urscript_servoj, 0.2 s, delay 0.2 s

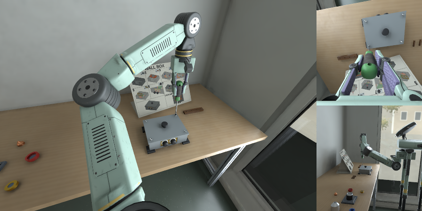R joints -18 113 67 84 68 114 112, 657 -240 232, 0 0 -100, 14 99 0, 31. Torso joints 597. Base. Head -16 37. Camera 239 -23 490, 77 -21 -61, -27 -96 0
servoj([-0.3055, 1.9751, 1.1655, 1.4638, 1.1791, 1.9813, 1.9608])
rq_move(190)
set_torso([0.597])
set_base([0.000, 0.000, 0.0000])
set_head([-0.2724, 0.6524])

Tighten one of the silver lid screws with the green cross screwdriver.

servoj([-0.3117, 2.0147, 1.1901, 1.4423, 1.1444, 1.9660, 2.0836])
rq_move(255)
set_base([0.000, 0.000, -0.0001])
set_head([-0.2709, 0.6524])
